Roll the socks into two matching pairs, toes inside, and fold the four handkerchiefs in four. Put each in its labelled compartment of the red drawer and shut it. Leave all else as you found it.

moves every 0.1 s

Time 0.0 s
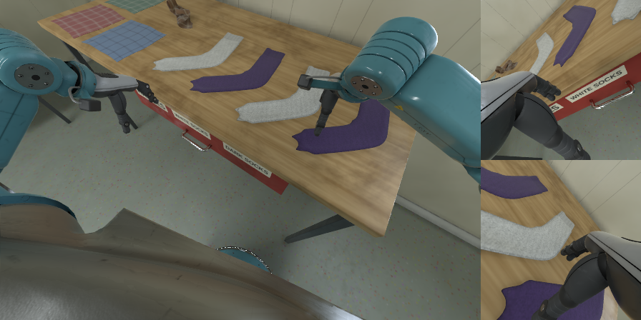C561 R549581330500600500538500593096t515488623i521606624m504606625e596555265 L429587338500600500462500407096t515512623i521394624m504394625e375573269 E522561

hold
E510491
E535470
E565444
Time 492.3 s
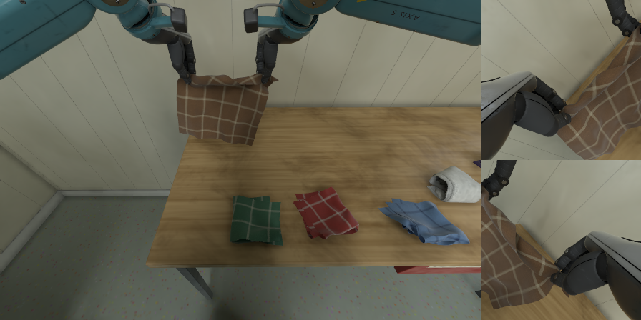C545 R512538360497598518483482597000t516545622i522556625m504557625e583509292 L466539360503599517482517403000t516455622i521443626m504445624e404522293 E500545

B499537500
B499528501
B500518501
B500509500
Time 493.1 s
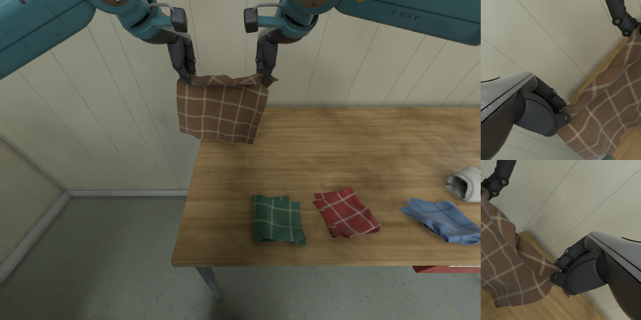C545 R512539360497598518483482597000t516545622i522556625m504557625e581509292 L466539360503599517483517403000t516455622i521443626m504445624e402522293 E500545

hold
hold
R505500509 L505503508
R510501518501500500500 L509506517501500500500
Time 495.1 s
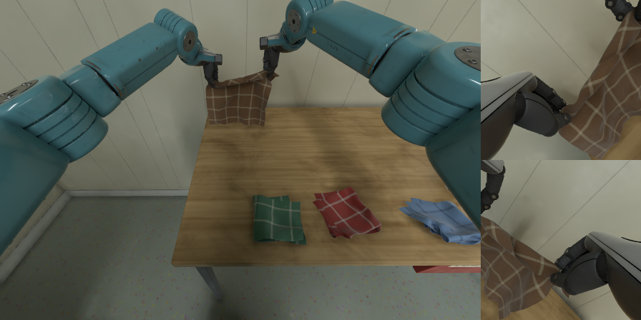C545 R521550400496597525484475595000t516545622i522555625m504557625e558523301 L475557401505597525483526405000t516455622i521443626m504446624e433532303 E500545

hold
hold
R501502496 L500502496
R500504492 L500504493e487500499
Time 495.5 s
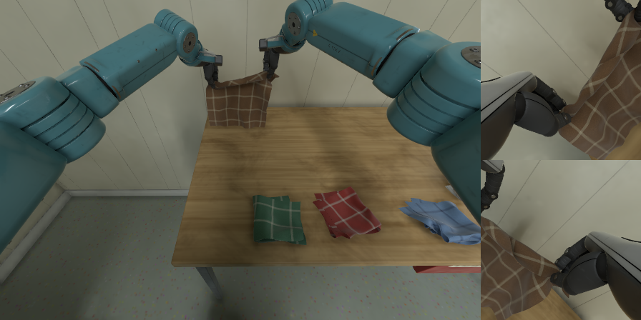C545 R521551399496597526484474595000t516545622i522555625m504557625e560523301 L474558400505597526483526405000t516455622i521443626m504446624e432532303 E500545

R500505490 L500505491
R500506489 L500504490
R500507488 L500506490
R500507487 L500506490
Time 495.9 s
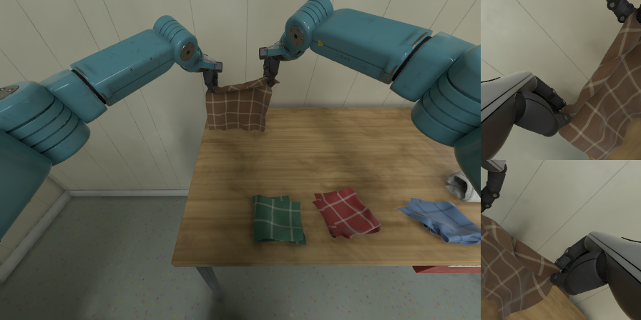C545 R521553395496597526484474595000t516545622i522555625m504557625e568523300 L475560396505596526483526405000t516455622i521443626m504446624e426534302 E500545

R500507486 L500506489
R500507486 L500506488
R500508486 L499507488
R500508486 L500508487
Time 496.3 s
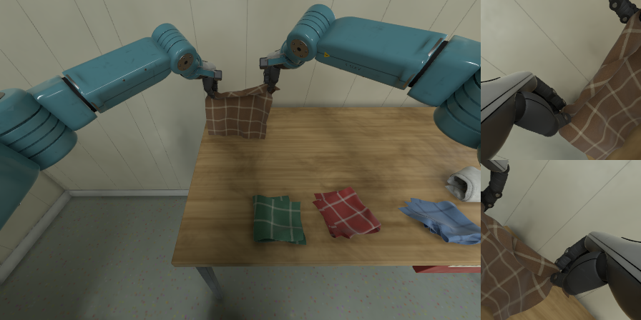C545 R521557389496597526484474595000t516545622i522555625m504557625e575523298 L474563391505596526483526405000t516455622i521443626m504446624e420536302 E500545

R500508485 L500508487
R500508484 L500508487
R500509484 L500508486
R500509484 L500508486
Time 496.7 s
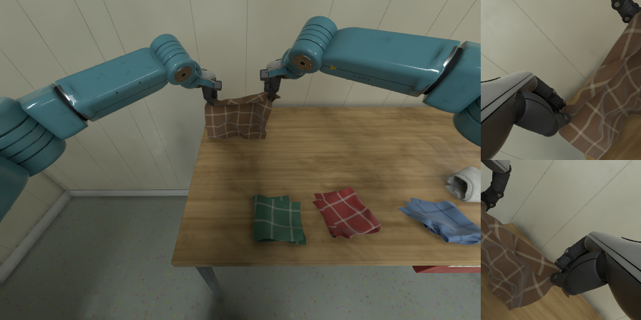C545 R521560382496597526484474595000t516545622i522555625m504557625e580523297 L474566385505596526483526405000t516455622i521443626m504446624e415538300 E500545

R500510483 L500508486
R501510483 L500509486e490501497
R500511484 L500509486
R500511485 L499509487
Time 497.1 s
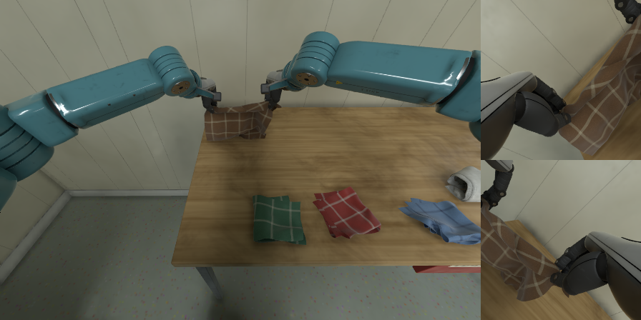C545 R521565375496597526484474595000t516545622i522555625m504557625e585524295 L474570379505596526483526405000t516455622i521443626m504446624e410539299 E500545

R500512485 L500511487
R500513485 L500511487
R500514484 L501512487
R500514485 L500513488
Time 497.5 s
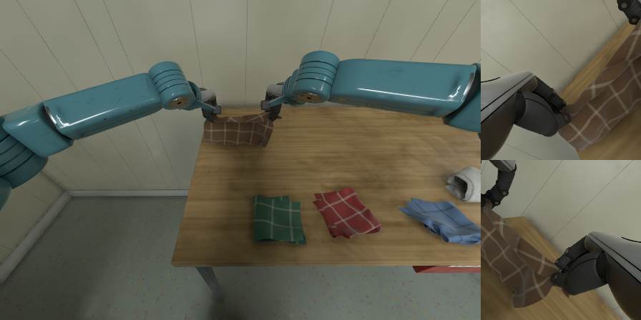C545 R521570368496597526484474595000t516545622i522555625m504557625e589526294 L474575373505596526483526405000t516455622i521443626m504446624e407542297 E500545

R500514486 L500513488
R500515486 L500513488
R500515486 L500513488
R500515486499499500500 L500513489
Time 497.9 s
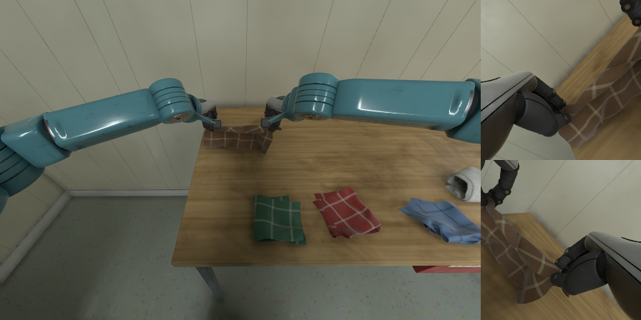C545 R521576362496597526484474595000t516545622i522555625m504557625e592529293 L474580368505596526483526405000t516455622i521443626m504446624e404545296 E500545

R500515486 L500514489
R500515487 L499513489
R500515488 L500513489
R500515488e503504499 L500513489e496503498
